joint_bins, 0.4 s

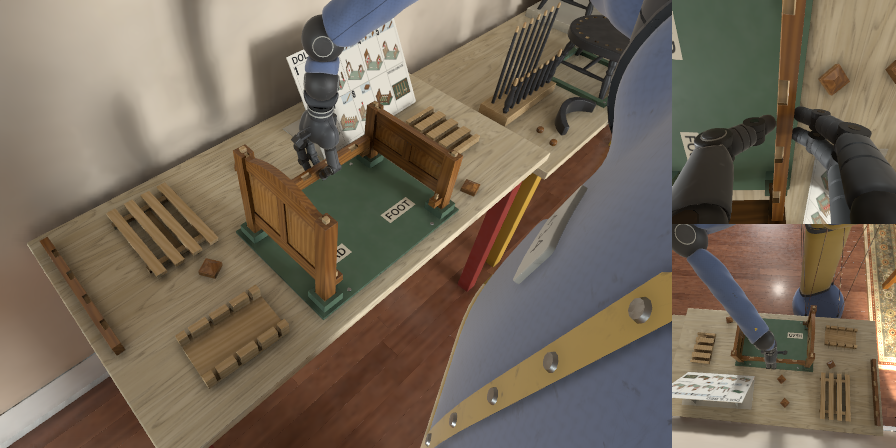R joints 81 70 -122 95 -48 -9 135, 605 -626 860, 6 -3 -100, 93 -37 6, 21, tips 0 -22 177, 15 21 178, -15 21 178. Torso joints 944. Base. Camera 206 165 1694, 26 -59 -77, -91 -42 2

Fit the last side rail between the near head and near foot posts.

128 128 128 128 127 128 128 48 128 127 128 128 129 128 128 129 128 128 128 128 128
